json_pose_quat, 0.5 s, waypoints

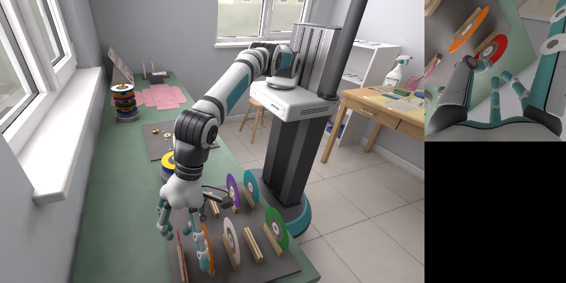R 686 542 153, 26 18 -95, 96 -11 24, 26, tips 0 -21 147, 113 -37 129, 12 17 146, -12 17 147, -111 -36 131. Base. Camera 720 864 606, -29 -79 -54, -94 33 2
{"arm": {"position": [0.686, 0.542, 0.153], "rotation": [0.021, 0.727, 0.668, 0.156], "gripper": 0.026, "thumb": [0.000, -0.021, 0.147], "index": [0.113, -0.037, 0.129], "middle": [0.012, 0.017, 0.146], "ring": [-0.012, 0.017, 0.147], "little": [-0.111, -0.036, 0.131]}, "base": [0.000, 0.000, 0.000]}

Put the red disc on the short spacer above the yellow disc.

{"arm": {"position": [0.682, 0.540, 0.124], "gripper": 0.013, "thumb": [0.000, -0.013, 0.147], "middle": [0.009, 0.012, 0.146], "ring": [-0.008, 0.011, 0.147], "little": [-0.113, -0.037, 0.129]}}
